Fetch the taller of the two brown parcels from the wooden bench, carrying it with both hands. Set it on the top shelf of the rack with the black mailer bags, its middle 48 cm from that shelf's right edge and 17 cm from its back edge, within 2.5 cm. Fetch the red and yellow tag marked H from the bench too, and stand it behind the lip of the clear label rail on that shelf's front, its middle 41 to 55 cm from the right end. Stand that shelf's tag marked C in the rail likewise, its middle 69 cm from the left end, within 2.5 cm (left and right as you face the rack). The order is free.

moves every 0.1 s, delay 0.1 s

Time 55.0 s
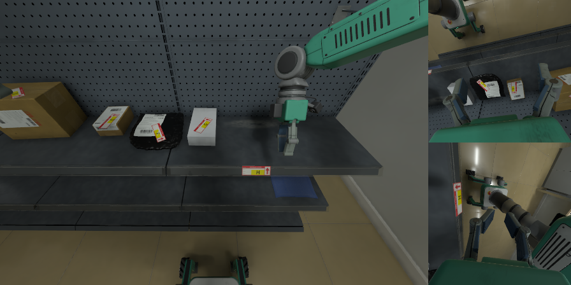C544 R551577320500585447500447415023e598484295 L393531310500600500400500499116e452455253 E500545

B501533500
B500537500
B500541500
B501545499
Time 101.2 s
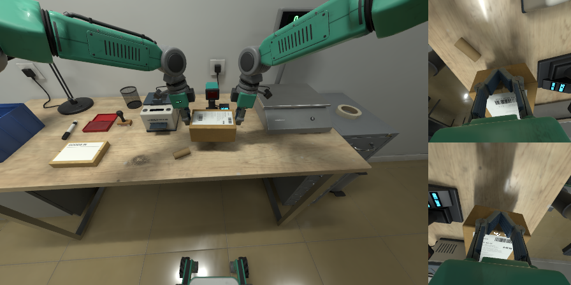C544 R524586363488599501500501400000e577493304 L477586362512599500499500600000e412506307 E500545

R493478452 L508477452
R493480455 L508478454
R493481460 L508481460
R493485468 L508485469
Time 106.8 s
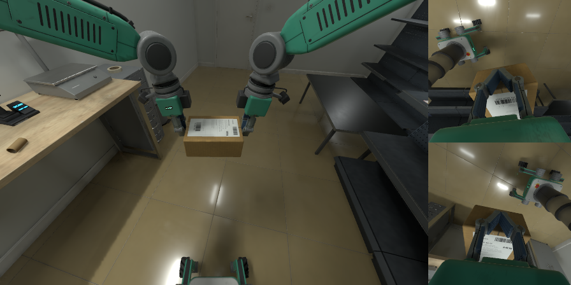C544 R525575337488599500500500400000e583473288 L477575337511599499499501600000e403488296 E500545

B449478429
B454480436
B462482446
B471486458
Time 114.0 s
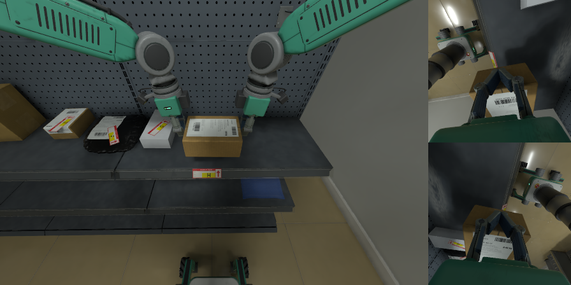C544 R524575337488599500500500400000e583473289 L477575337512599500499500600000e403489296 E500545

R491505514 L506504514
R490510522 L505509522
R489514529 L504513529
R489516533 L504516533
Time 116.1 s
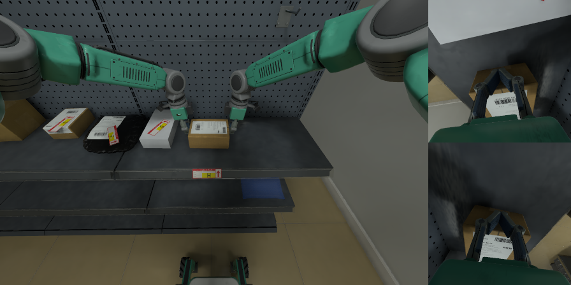C544 R520604372488599500500500400000e570508311 L472604372512599500499500600000e416516311 E500545

R499494497 L501495498
R504490497 L497490498
R507479498 L495478498
R508470497 L493469497
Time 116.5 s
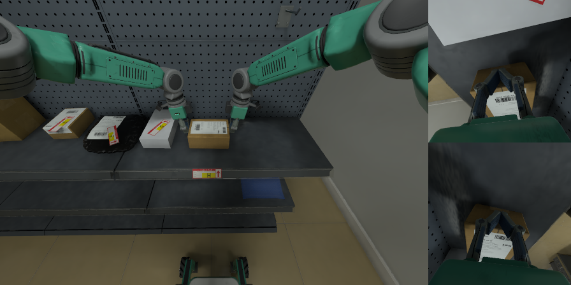C544 R521601372486599500500500400000e572506310 L471601372514599500499500600000e414513310 E500545

R507462493 L493463493
R508462485500500500540 L493461486500500500540
R510465473500500500540 L492465472500500500540e481476486
R512471460500500500540 L490471459500500500540e474476482
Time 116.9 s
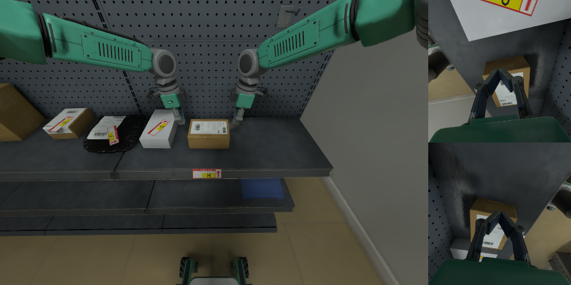C544 R524586366486599501500501400000e577493304 L468586366514599501499500600000e407503305 E500545

R514476450499500500540 L488476450500500500540e471475478
R515479445499500500540 L487478446499500500540e471475475
R516480444499500500540 L486480444499500500540e472477474
R516480444500500500540 L486480444499500501540e473479472
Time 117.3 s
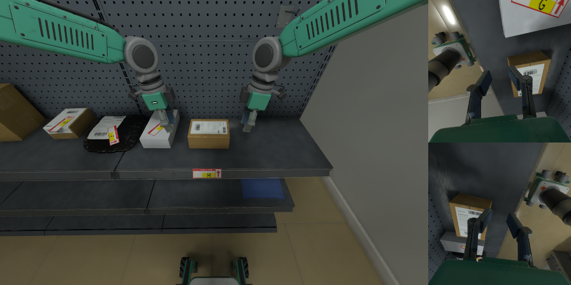C544 R530578348486599501500501400045e584481295 L463578348514599501499499600047e398494297 E500545

R515481446499500499540 L487481446499500501540e475482472
R514482450499500499540 L489482450499500500540e477486473
R511486462499500500531 L491486461499500500529
R508491474 L494491474
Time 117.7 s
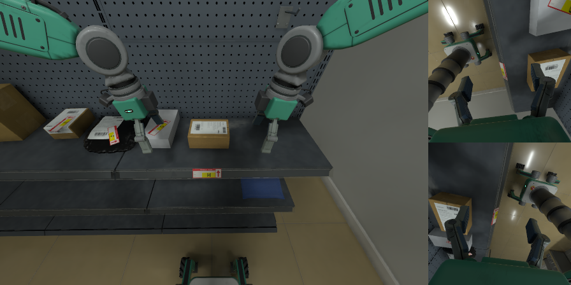C544 R536570326486599501500501400113e594466278 L458570325514599501499499600115e385484282 E500545

R504496488 L498495488
R502498496
hold
L501499499
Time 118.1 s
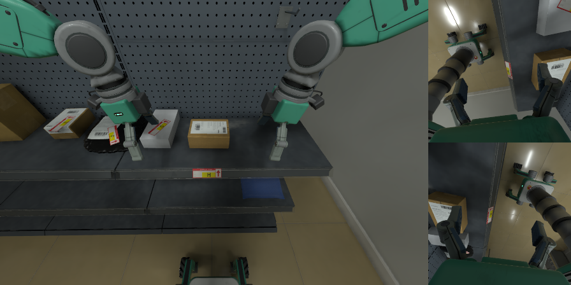C544 R537569323486599500500500400116e595465276 L457569322514599500499500600116e383483280 E500545

hold
hold
hold
hold
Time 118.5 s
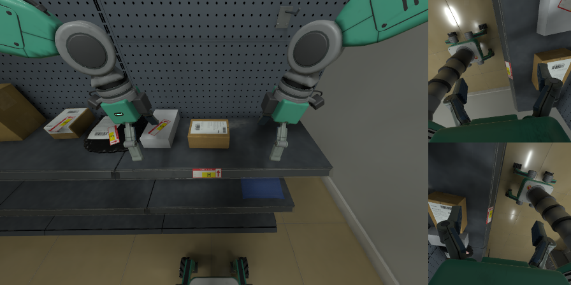C544 R537569323486599500500500400116e595465276 L457569322514599500499500600116e384483280 E500545

hold
hold
hold
hold
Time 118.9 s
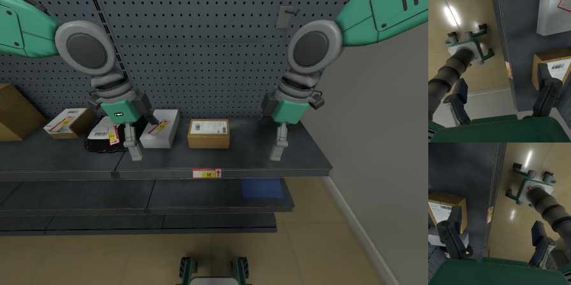C544 R537569323486599500500500400116e595465276 L457569322514599500499500600116e384483280 E500545

hold
hold
hold
hold
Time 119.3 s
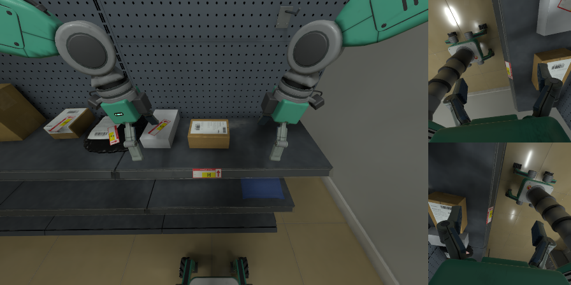C544 R537569323486599500500500400116e595465276 L457569322514599500499500600116e384483280 E500545

done
